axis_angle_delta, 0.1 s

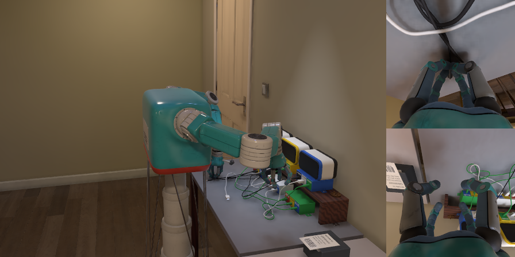R 349 -331 215, 16 2 -99, 62 78 12, 55, tips 0 -34 123, 34 0 123, 0 34 123, -34 0 123. L 260 237 13, -8 7 -99, 12 -99 -8, 5, tips 0 6 120, 7 0 121, 0 -13 122, -11 0 122. Base. Camera -276 -1568 816, 22 94 -27, 97 -23 -1

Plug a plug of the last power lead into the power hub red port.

right position: 0.0 0.0 0.0; thumb: 0.0 -0.1 0.0; index: 0.0 0.0 0.0; middle: 0.0 0.0 0.0; ring: 0.0 0.0 0.0
left position: -0.1 0.0 1.0; gripper: 0.0; thumb: 0.0 -2.2 -1.7; index: -3.3 0.0 -3.0; middle: 0.0 3.5 -3.0; ring: 3.6 0.0 -3.2
